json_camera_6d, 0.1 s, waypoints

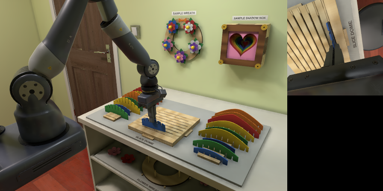R 38 100 893, 10 94 34, -64 32 -70, 2. Base. Camera 518, -5 -92 -38
{"arm": {"position": [0.038, 0.100, 0.893], "rotation": [0.760, 0.150, -0.633, -0.643, 0.320, -0.696], "gripper": 0.002}, "base": [0.000, 0.000, 0.000]}

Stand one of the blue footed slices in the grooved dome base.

{"arm": {"position": [0.037, 0.106, 0.896], "rotation": [0.760, 0.154, -0.631, -0.643, 0.313, -0.699], "gripper": 0.000}, "base": [0.000, 0.000, 0.000]}
